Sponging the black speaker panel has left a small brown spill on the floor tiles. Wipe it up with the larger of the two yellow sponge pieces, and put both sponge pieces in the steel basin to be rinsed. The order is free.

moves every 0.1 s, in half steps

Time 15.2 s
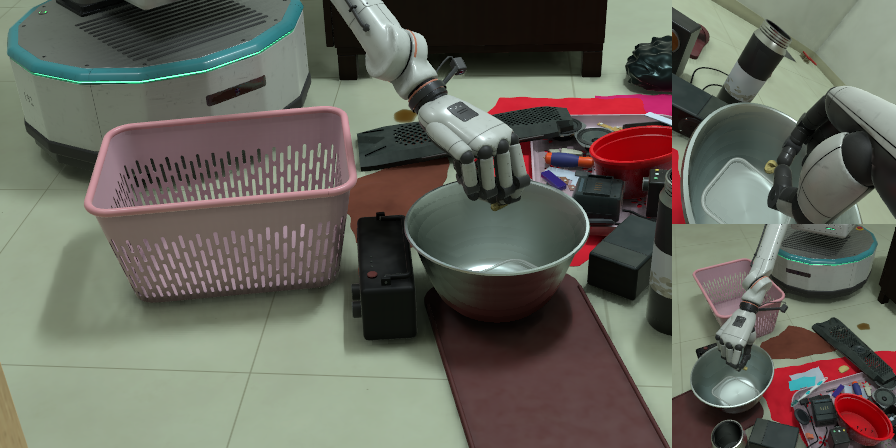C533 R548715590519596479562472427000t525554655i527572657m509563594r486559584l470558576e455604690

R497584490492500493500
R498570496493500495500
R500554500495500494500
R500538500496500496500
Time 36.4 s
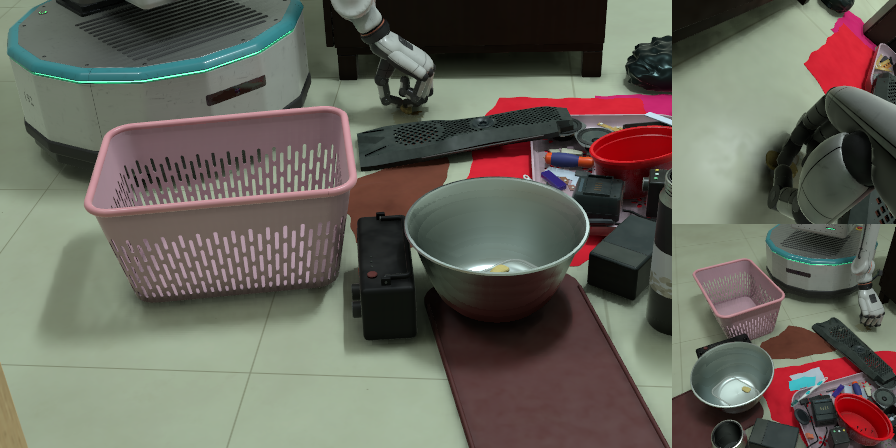C533 R520750762486599501599514499000t524554654i527572656m509563594r486559584l469558576e483580756

R538498501
R538496499
R536496496
R531498491
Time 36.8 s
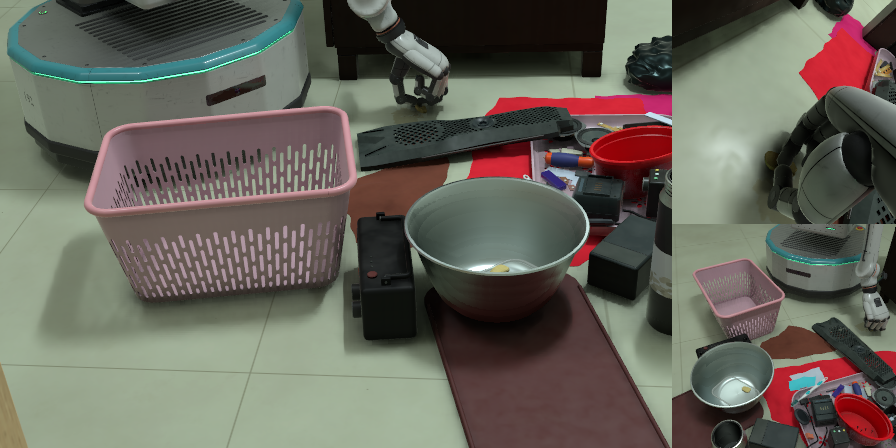C533 R527750762486599501599514499000t524554654i527572656m509563594r486559584l469558576e483581756

R520498481
R510494475
R507482479
R508470489
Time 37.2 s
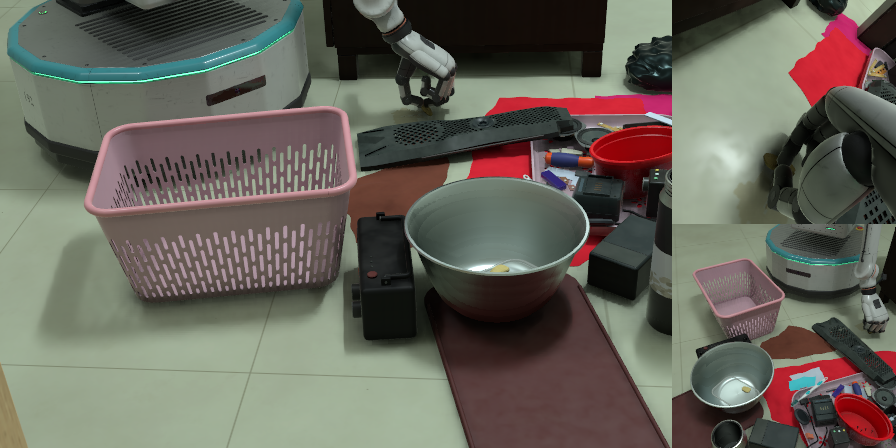C533 R531748757486599501599514499000t524554654i527572656m509563594r486559584l469558576e483581753

R518476496
R526494498
R517516498
R504526500
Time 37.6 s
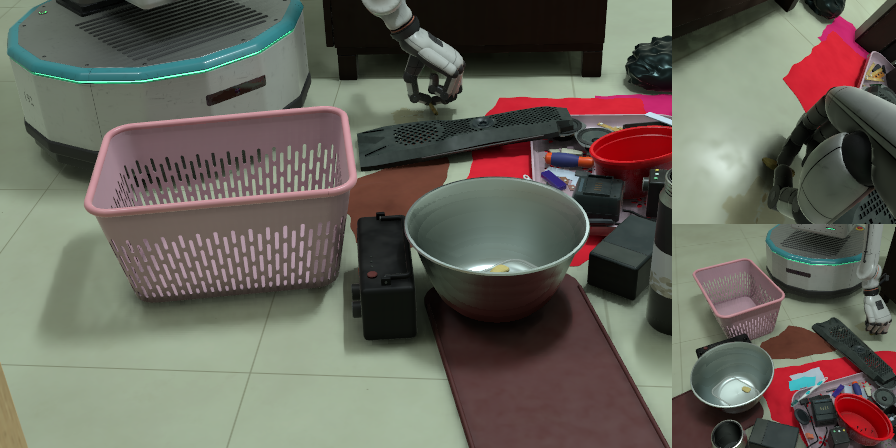C533 R535749757486599501599514499000t524554654i527572656m509563594r486559584l469558576e483580752

R482518500
R469504500
R464498500
R462500499
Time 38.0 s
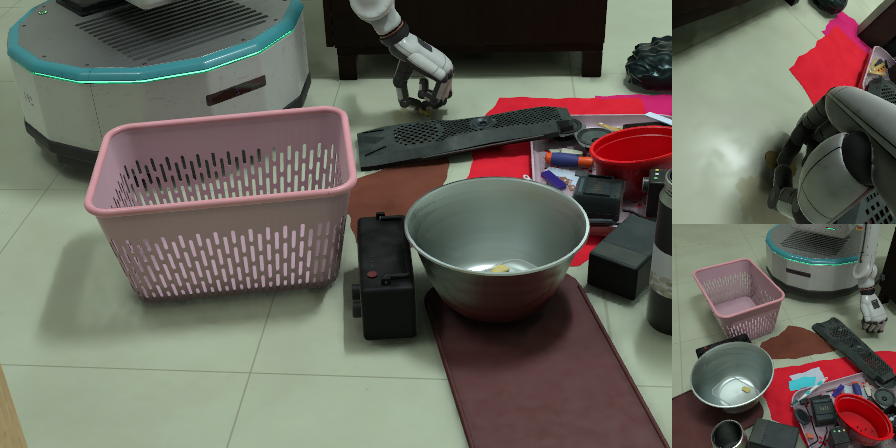C533 R528750757486599501599514499000t524554654i527572656m509563594r486559584l469558576e483581752

R463500498
R463500498
R465498497
R465498497
